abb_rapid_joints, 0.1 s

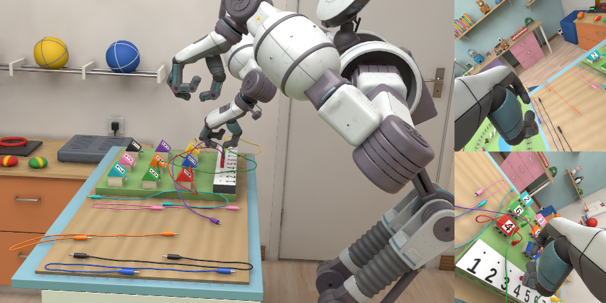R joints 143 23 -119 140 62 -94 109, 507 -53 155, 0 -37 -93, 100 2 -1, 6, tips 24 39 133, 27 78 135, 8 54 93. L joints 28 83 38 129 85 -92 34, 519 450 405, 0 0 -100, -100 1 0, 8, tips 24 -39 133, 26 -79 135, 9 -54 93. Torso joints 400. Base. Camera 319 1790 688, 9 -96 -28, -99 -10 5
T_ROB_R: MoveAbsJ [142.8,22.7,-118.9,140.1,62.1,-94.1,109.5], vmax, fine, tool0;
T_ROB_R: g_MoveTo 6.5;
T_ROB_R: Set_thumb [24.3,39.1,132.9];
T_ROB_R: Set_index [26.5,77.6,134.9];
T_ROB_R: Set_middle [8.4,54.3,92.7];
T_ROB_L: MoveAbsJ [27.7,82.6,38.4,128.7,85.0,-92.5,33.8], vmax, fine, tool0;
T_ROB_L: g_MoveTo 7.6;
T_ROB_L: Set_thumb [24.4,-38.6,132.9];
T_ROB_L: Set_index [26.1,-78.5,135.4];
T_ROB_L: Set_middle [8.5,-54.5,92.7];
Set_torso [400.4];
Set_base [0.0,0.0,0.0];

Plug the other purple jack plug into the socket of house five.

T_ROB_R: MoveAbsJ [140.9,25.2,-117.1,140.8,56.1,-86.7,107.5], vmax, fine, tool0;
T_ROB_R: g_MoveTo 7.4;
T_ROB_R: Set_thumb [24.1,38.3,133.7];
T_ROB_R: Set_index [26.4,78.2,135.1];
T_ROB_R: Set_middle [8.4,54.4,93.0];
T_ROB_L: MoveAbsJ [27.6,82.5,38.3,128.8,84.9,-92.4,33.8], vmax, fine, tool0;
T_ROB_L: Set_thumb [24.0,-38.1,133.2];
T_ROB_L: Set_index [25.8,-78.6,135.5];
T_ROB_L: Set_middle [8.5,-54.9,91.9];
Set_torso [402.1];
Set_base [0.0,0.1,0.0];
